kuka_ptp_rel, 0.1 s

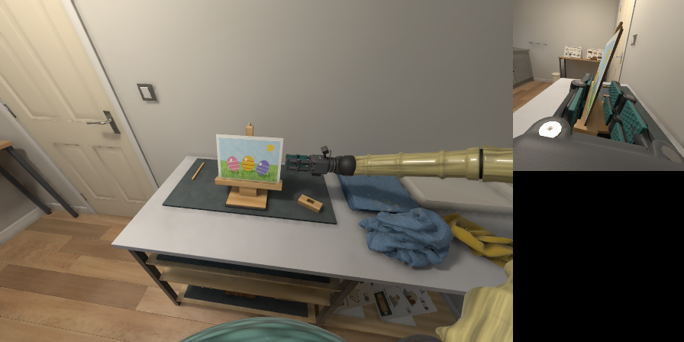R joints 135 66 24 112 38 -45 61, 698 -259 1009, 30 95 -1, 94 -30 -19, 30. Torso joints 547. Base. Camera 136 -17 1409, 79 -14 -60, -17 -98 0

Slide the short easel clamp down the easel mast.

PTP_REL {A1 3.50, A2 -0.20, A3 -3.50, A4 0.98, A5 -2.51, A6 2.60, A7 2.25}
GRIP(67.5)
